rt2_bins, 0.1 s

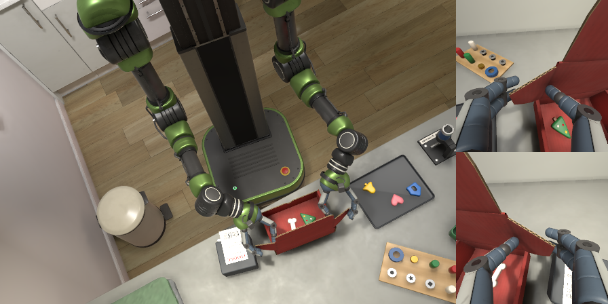R 619 -49 981, 78 22 -59, 28 -96 1, 42, tips 0 -30 146, 12 30 147, -12 28 146. L 604 204 982, 81 -11 -58, -15 -99 -1, 41, tips 0 30 145, 12 -28 147, -12 -28 146. Base. Camera 905 1 2394, -41 -5 -91, 28 94 -17

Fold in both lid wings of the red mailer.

0 127 125 129 129 128 148 172 128 128 128 128 128 128 128 128 128 126 131 129 128 128 107 171 128 128 128 128 128 128 128 128 128 128 128 128
